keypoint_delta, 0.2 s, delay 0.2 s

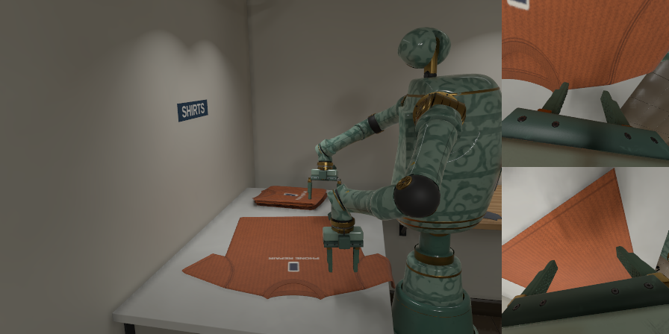R 291 504 1644, -10 96 -26, 93 -1 -38, 110. L 246 550 1081, 1 100 0, 99 -1 -10, 61. Base. Camera 623, -1 21 98, 100 5 0

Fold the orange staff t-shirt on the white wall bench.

R501495518512508524528511584 L500500500 B500500500
